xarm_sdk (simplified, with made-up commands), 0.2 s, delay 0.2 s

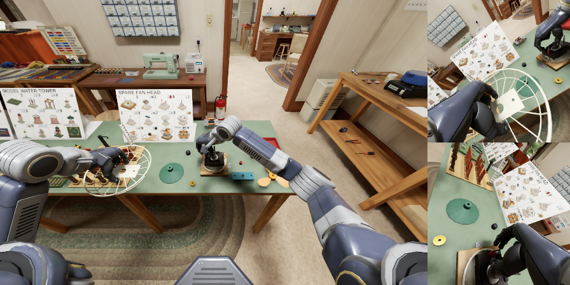R 549 33 97, 4 -4 -100, 63 78 0, 25, tips 15 27 125, 24 66 125, 7 67 125, -10 40 66, -22 39 59. L 383 310 194, 0 -6 -100, -100 0 0, 33, tips 15 -14 124, 16 -79 125, 6 -45 63, -10 -42 56, -22 -42 51. Base. Head 0 45. Camera 106 -7 609, 71 0 -70, 0 -100 0
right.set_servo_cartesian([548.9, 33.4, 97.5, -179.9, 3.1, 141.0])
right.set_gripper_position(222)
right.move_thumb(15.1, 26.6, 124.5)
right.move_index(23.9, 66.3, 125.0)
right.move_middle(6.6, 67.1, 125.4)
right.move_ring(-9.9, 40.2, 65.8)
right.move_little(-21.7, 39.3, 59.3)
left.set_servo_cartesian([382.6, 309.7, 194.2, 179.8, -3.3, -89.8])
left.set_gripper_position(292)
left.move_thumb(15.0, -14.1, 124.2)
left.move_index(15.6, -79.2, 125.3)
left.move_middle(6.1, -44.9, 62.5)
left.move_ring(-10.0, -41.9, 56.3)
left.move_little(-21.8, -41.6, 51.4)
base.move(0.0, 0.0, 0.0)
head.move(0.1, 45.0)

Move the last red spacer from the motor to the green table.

right.set_servo_cartesian([549.0, 32.6, 83.5, -180.0, 3.1, 141.0])
right.move_thumb(15.2, 26.1, 123.7)
right.move_index(23.9, 65.7, 125.0)
right.move_middle(6.6, 67.0, 125.4)
right.move_ring(-9.9, 40.3, 65.7)
right.move_little(-21.6, 39.3, 59.3)
left.set_servo_cartesian([382.6, 309.4, 194.6, 179.8, -3.4, -89.8])
left.set_gripper_position(158)
left.move_thumb(16.0, -28.3, 122.5)
left.move_index(16.4, -64.2, 123.3)
left.move_middle(6.1, -44.9, 62.4)
left.move_ring(-10.4, -41.4, 56.8)
left.move_little(-21.3, -41.2, 51.7)
base.move(-0.1, 0.0, 0.0)
head.move(0.0, 45.0)
